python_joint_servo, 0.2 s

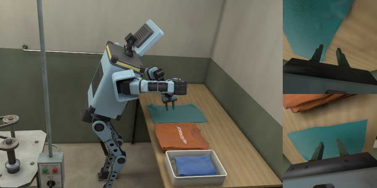R joints 122 27 -118 119 74 -66 6, 431 -101 922, 24 0 -97, -97 -1 -24, 41. L joints 68 32 -59 123 44 -104 77, 439 120 921, 32 -5 -94, -10 99 -9, 43. Torso joints 462. Base. Camera -276 -1764 1981, 23 85 -47, 97 -21 11
right.servo_j([2.128, 0.471, -2.063, 2.079, 1.284, -1.146, 0.098])
right.gripper.move(0.041)
left.servo_j([1.185, 0.554, -1.035, 2.146, 0.771, -1.813, 1.345])
left.gripper.move(0.043)
torso.move(0.462)
base.move(0.000, 0.000, 0.000)

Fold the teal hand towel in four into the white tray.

right.servo_j([2.124, 0.464, -2.052, 2.025, 1.330, -1.142, 0.037])
right.gripper.move(0.044)
left.servo_j([1.233, 0.548, -1.057, 2.097, 0.815, -1.798, 1.193])
